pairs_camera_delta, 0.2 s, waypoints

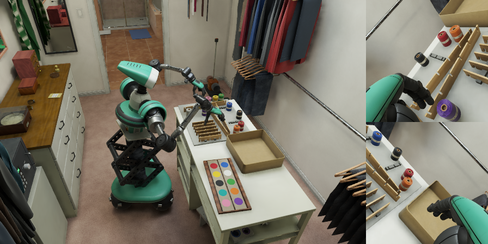R 195 -7 1691, 0 80 60, 88 -29 39, 96, tips 15 -12 123, 21 106 124, 4 106 125, -13 107 122, -28 104 102. L 128 -213 2107, 2 80 60, -98 -11 17, 37, tips 15 -19 124, 24 -70 126, 6 -73 125, -10 -40 66, -22 -39 60. Base. Camera 1293, 0 -80 -60

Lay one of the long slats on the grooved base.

R: position x=+0 y=+0 z=+0 | L: position x=+36 y=+1 z=+82 rotation rx=-0.7 ry=+33.4 rz=+23.5 grip=-21 thumb thumb_x=+0 thumb_y=-11 thumb_z=+0 index index_x=+0 index_y=+7 index_z=+0 middle middle_x=+0 middle_y=+10 middle_z=+0 ring ring_x=+0 ring_y=+0 ring_z=+0 little little_x=+0 little_y=+0 little_z=+0 | base forward=+0 left=+0 turn_left=+0.0
